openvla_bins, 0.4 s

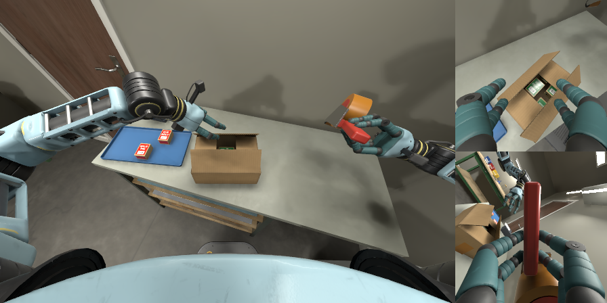R 338 -61 412, -92 -37 8, 28 -80 -54, 15, tips 19 -15 130, 19 16 131, -19 15 131, -19 -16 131. L -58 -89 492, 47 8 88, 68 60 -42, 77, tips 19 46 131, 19 -47 131, -19 -47 132, -19 47 132. Base. Head 0 55. Camera 617, 0 -57 -82

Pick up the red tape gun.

90 47 138 90 74 175 1 128 128 128 128 128 128 128 128 128 128 128 128 128 128 128 128 128 128 177 128 128 128 128 128 128 128 128 128 128 128 128 128 128 128 128 128
